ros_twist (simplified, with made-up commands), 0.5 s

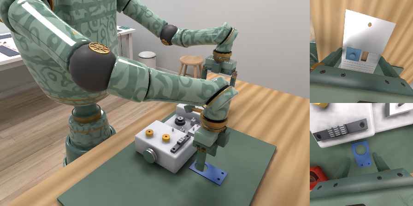R 556 -203 58, 0 0 -100, 34 94 0, 65. L 543 159 118, 0 -1 -100, 94 -34 0, 106. Base. Camera 561 -682 513, -28 82 -51, 95 32 0

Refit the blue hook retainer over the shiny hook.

right_twist: {linear: {x: -0.002, y: 0.002, z: -0.057}, angular: {x: 0.00, y: 0.00, z: 0.00}}
right_gripper: {position: 0.065}
left_twist: {linear: {x: 0.000, y: 0.000, z: 0.000}, angular: {x: 0.00, y: 0.00, z: 0.00}}
left_gripper: {position: 0.095}
cmd_vel: {linear: {x: 0.000, y: 0.000}, angular: {z: 0.000}}
